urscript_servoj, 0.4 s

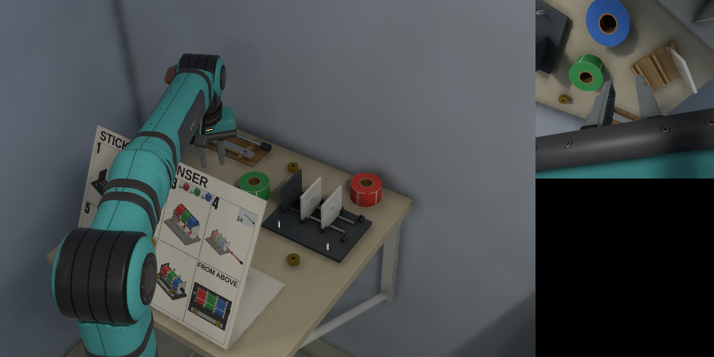R joints -14 -1 101 1 76 -19, 644 146 965, 8 4 -100, -54 84 -1, 28. Base. Camera -402 -466 1946, 69 32 -65, 38 -92 -5
servoj([-0.2387, -0.0226, 1.7586, 0.0186, 1.3204, -0.3346])
rq_move(191)
set_base([0.000, 0.000, 0.0000])

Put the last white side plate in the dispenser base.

servoj([-0.3976, 0.0054, 1.7751, 0.0657, 1.2441, -0.5202])
